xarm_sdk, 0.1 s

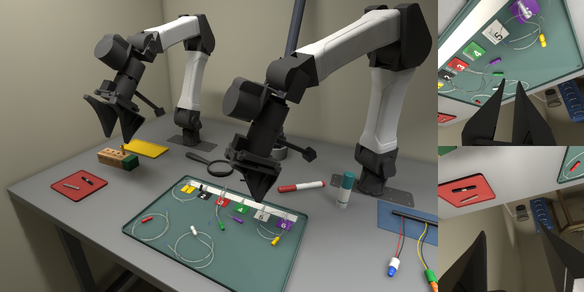R 366 -309 148, 67 -2 -74, 6 100 3, 75. L 342 78 86, 35 -20 -92, 75 65 14, 18. Camera 751 217 422, -77 -44 -46, -49 87 -1
right.set_servo_cartesian([365.7, -309.4, 147.6, 177.6, 41.9, 174.8])
right.set_gripper_position(850)
left.set_servo_cartesian([342.3, 77.5, 85.6, 171.2, 21.9, 127.5])
left.set_gripper_position(203)

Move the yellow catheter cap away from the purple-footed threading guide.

left.set_servo_cartesian([350.4, 108.0, 85.1, 177.1, 27.9, 146.4])
